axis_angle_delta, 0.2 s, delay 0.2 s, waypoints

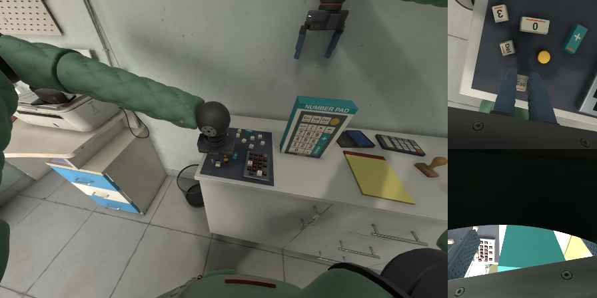R 741 -406 327, 0 0 -100, 0 -100 0, 110. L 509 -30 49, 21 -5 -98, -25 -97 0, 15. Camera 142 -12 466, 71 -8 -70, -11 -99 0

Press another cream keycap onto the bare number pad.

right position: 0.1 0.0 -0.1; rotation: -0.73 -0.63 0.25 0.1
left position: 2.7 -7.9 1.6; rotation: 0.47 0.35 -0.81 0.7; gripper: 1.1
